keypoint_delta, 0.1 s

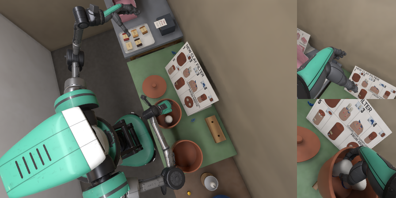R 11 1035 189, -1 100 -2, 85 2 53, 41, tips 16 19 124, 24 75 125, 6 76 125, -10 43 56, -22 42 51. L -125 623 511, 74 63 -24, -38 10 -92, 96, tips 15 12 123, 21 -106 124, 4 -106 125, -13 -107 122, -28 -104 102. Base. Camera 1191, -8 97 23, 100 9 0

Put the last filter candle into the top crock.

R500505500513501508488500493t502528492i498485496m500486496r500500500l501499501 L500500500 B500500500
